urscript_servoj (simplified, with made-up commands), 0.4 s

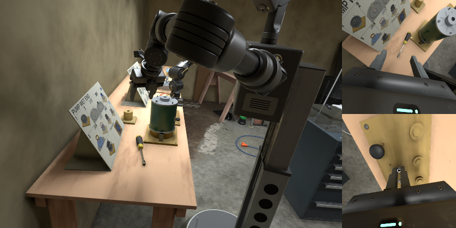R joints 88 37 -123 99 -56 -7 -136, 488 -299 14, 0 0 -100, 96 29 0, 9. L joints 124 62 -111 131 -59 6 -63, 476 284 318, 35 -35 -87, -71 -71 0, 65. Torso joints 846. Base. Camera 179 981 575, 23 -89 -39, -95 -29 10
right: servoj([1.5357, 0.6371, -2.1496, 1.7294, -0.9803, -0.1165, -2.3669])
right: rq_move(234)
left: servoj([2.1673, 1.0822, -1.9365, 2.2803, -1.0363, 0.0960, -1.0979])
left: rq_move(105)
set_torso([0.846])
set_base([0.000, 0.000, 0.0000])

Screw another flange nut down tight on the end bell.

right: servoj([1.5970, 0.6437, -2.1344, 1.7962, -1.0303, -0.0951, -2.3486])
right: rq_move(240)
left: servoj([2.1679, 1.0840, -1.9365, 2.2817, -1.0366, 0.0961, -1.0982])
set_base([0.000, 0.000, -0.0004])
